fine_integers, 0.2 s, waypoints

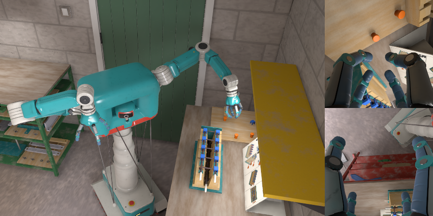R 322 -266 369, 0 1 -100, 0 100 1, 126, tips 0 -73 123, 72 0 123, 0 72 123, -72 0 123. L 385 570 164, 41 -1 -91, 32 94 13, 33, tips 0 23 123, 23 0 123, 0 -23 123, -23 0 123. Base. Camera 1306 -509 1287, -67 41 -62, 52 86 1
32219,-26646,36872,11,-31371,-157,12610,0,-7257,12321,7240,0,12327,0,7240,12327,-7241,0,12326,38487,57037,16372,4800,26793,856,3266,0,2317,12340,2282,0,12308,0,-2288,12299,-2323,0,12303,0,0,0

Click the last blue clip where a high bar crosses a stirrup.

32240,-26654,36863,13,-31369,-151,12610,0,-7253,12323,7235,0,12329,0,7235,12329,-7235,0,12329,37708,61995,14954,3674,26783,917,3285,0,2316,12344,2274,0,12303,0,-2278,12294,-2256,0,12298,-11,0,1
